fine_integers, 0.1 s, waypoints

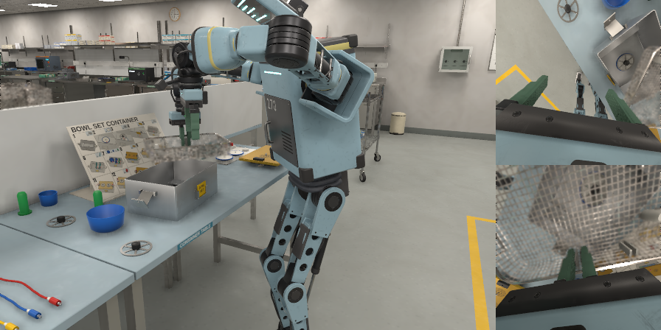R 410 -133 191, 0 1 -100, 99 13 0, 12. L 433 218 304, 0 0 -100, 0 -100 0, 110. Base. Camera 577 1258 510, -28 -92 -28, -96 29 1
40968,-13310,19078,-20660,-23662,-101,1222,43252,21803,30394,31415,19,1,11000,0,0,0

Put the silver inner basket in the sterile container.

42154,-11239,19171,-23629,-20597,-295,0,43241,21806,30389,31411,17,2,11000,-4,7,-1
